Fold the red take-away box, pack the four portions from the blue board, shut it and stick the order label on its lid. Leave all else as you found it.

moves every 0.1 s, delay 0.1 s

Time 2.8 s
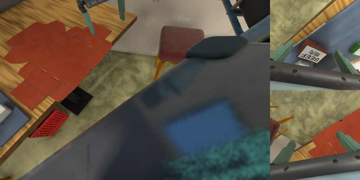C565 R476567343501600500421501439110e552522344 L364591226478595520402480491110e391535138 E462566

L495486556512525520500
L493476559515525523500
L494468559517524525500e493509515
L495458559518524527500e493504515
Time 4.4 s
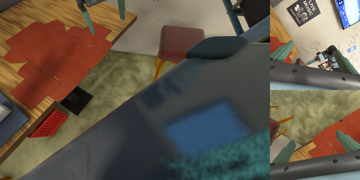C565 R476566343501600500421501439110e552522344 L410526295530491595569433472110e379539166 E462566

L556517485507528542500
L547526482506527542500
L536534480505526541500
L525540479503525540500
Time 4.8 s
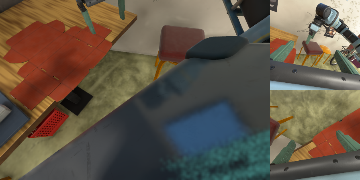C565 R476566343501600500421501439110e552521344 L433534288565513575576487436110e378534172 E462566

L514542479501524540500
L503542479500522539500
L493540479498520537500
L484537480497519535500e501485509
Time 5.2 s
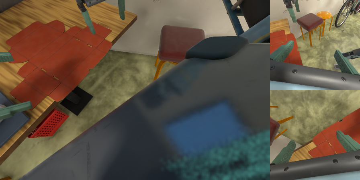C565 R476566343501600500421501439110e552522344 L438552279568553551545525415110e377529177 E462566

L476532482496518534500e501484508
L471527483495516532500e502483508
L469522485494513530500
L467516487494512528500
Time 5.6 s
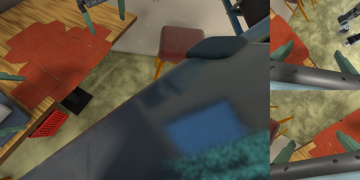C565 R476567343501600500421501439110e552522344 L428567272544584532507533406110e378523181 E462566

L466511488494510526500
L467507489494508523500
L469503491495507521500e503487504
L472500492495506518500
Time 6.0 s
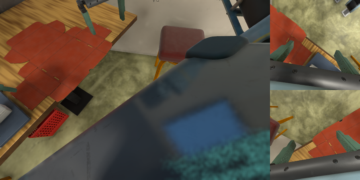C565 R476567343501600500421501439110e552522344 L413571266514597520483522404110e378519183 E462566

L476498493495505515500
L480498494496503513500
L484497495497502511500
L488497497497502508500
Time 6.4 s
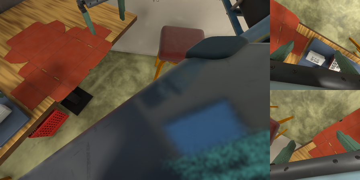C565 R476567343501600500421501439110e552522344 L403570264493599514473511404110e379515184 E462566

L492498498498501504500
L496499499499500502500
L499500500500500501500
hold
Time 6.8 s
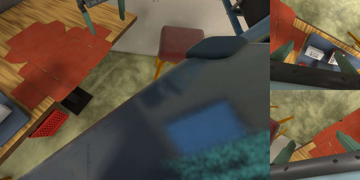C565 R476567343501600500421501439110e552522344 L400570263487599511471507405110e380514185 E462566

hold
hold
R480497515510492509460 L501500500500500500460
R461493531520483518460 L500500500500500500460
R453487535525478521460e499500500 L500500500500500500460
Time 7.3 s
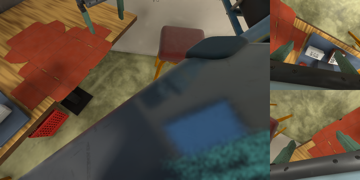C565 R473566346496600506424500435101e552522344 L401570263487598512471507405110e380514185 E462566

R454481533527476520460e500499500
R455473529530475518460e501499500
R457468525531475516460e499500500
R458462519533474514460e500499500 L500500500500500500460
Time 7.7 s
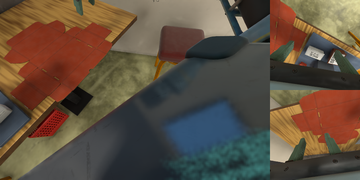C565 R453559360461586534450512414044e551522344 L401570263487598512471507405102e380514185 E462566

R461459512535473512470e501498500 L500500500500500500460
R463456504537473510500e499496499 L500500500500500500460
R466457497538474509500e500499500 L500501499500500500460
R469456489539474507500e500498499 L499500499500500500460
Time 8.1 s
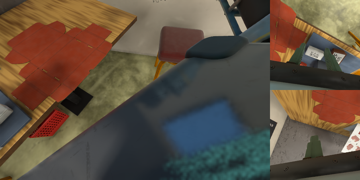C565 R436542365431554548480550416000e550521344 L401570263487598512471507405044e379514185 E462566

R473454482540474507500e500495499 L500498501500500500470e500499500
R477463474541475505500
R480462468542475505500
R484473463542476503500
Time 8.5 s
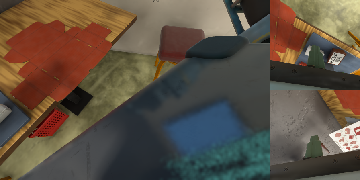C565 R424523358410519539500589454000e550519343 L401569263487598511471507405000e380514185 E462566

R487476458543477503500
R491483454544477503500
R496490452544477502500
R500499451544477502500
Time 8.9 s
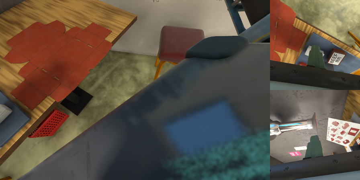C565 R418513340400499509501598518000e549518343 L401570263487598511471507405000e380514185 E462566

R503506451544477502500
R507515454544477502500
R511520457544477502500
R514528462544477501500
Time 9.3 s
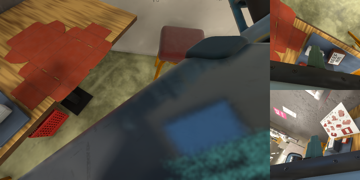C565 R419515319404503474482566573000e549515342 L401570263487598511471507405000e380514185 E462566

R517534467544477501500
R520539474543476500500
R522542481543475499500
R524545489542475498500
